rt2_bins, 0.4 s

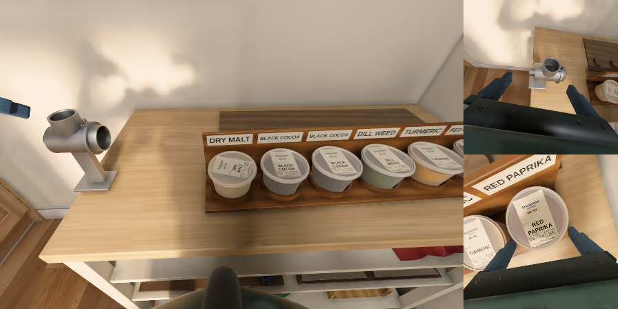R 447 -669 912, 32 -5 -95, -13 -99 1, 105. L 418 382 1090, 70 -10 -71, -14 -99 0, 110. Base. Head -2 41. Camera 113 -3 1247, 75 -3 -66, -4 -100 0

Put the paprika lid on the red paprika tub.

0 128 128 128 128 132 128 0 128 128 128 128 128 128 0 128 128 128 128 128
